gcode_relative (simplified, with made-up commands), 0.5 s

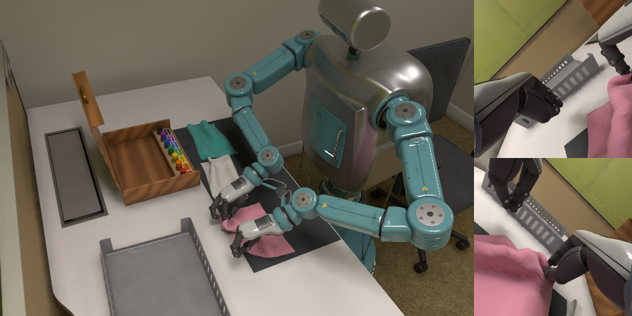R 568 116 35, 33 7 -94, 94 8 34, 6, tips 15 32 124, 18 46 124, 4 62 124. L 585 261 67, 34 -6 -94, -94 5 -34, 0, tips 13 -43 122, 24 -49 125, 3 -52 125. Base. Camera 913 838 955, -35 -67 -65, -91 42 5

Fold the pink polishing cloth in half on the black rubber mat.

T1 G91 G1 X0.0 Y0.0 Z0.0 A0.0 B0.0 C0.0 S27.7
T1 M100 (thumb) -1.0 -20.8 4.5
T1 M100 (index) 0.9 31.9 5.3
T1 M100 (middle) 0.0 7.4 1.0
T2 M100 (thumb) -1.0 5.1 1.3
T2 M100 (index) 0.9 -3.2 1.5
T2 M100 (middle) -0.1 -1.7 1.2
